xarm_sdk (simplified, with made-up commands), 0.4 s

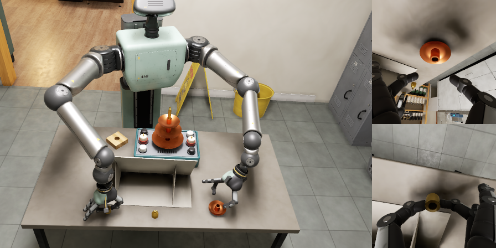R 577 -343 31, 0 0 -100, -8 -100 0, 21, tips 0 -23 129, 23 90 138, 0 16 130, -23 87 141. L 702 119 76, 9 -50 -86, 98 19 0, 61, tips 0 40 137, 23 -102 129, 0 -38 139, -23 -102 130. Base. Camera 1428 -445 1245, -68 34 -65, 37 93 9
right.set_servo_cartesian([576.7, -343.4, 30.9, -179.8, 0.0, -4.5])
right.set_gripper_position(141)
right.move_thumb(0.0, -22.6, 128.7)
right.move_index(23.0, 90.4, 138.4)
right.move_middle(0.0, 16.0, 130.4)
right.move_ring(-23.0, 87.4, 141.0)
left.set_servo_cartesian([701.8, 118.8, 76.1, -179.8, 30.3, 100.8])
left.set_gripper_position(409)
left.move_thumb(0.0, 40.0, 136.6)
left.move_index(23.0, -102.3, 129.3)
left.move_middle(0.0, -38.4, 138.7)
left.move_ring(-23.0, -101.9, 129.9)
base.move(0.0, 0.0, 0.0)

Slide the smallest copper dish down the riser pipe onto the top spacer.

right.set_servo_cartesian([577.5, -336.5, 129.1, -179.9, 0.1, -4.5])
right.set_gripper_position(40)
right.move_thumb(0.0, -16.4, 126.4)
right.move_index(23.0, 79.8, 144.4)
right.move_middle(0.0, 5.8, 125.7)
right.move_ring(-23.0, 89.4, 139.4)
left.set_servo_cartesian([701.6, 119.0, 76.3, -179.8, 30.2, 100.8])
left.move_thumb(0.0, 40.2, 136.5)
left.move_index(23.0, -102.3, 129.5)
left.move_middle(0.0, -38.3, 138.8)
left.move_ring(-23.0, -102.5, 129.6)
base.move(-0.1, 0.1, 0.0)
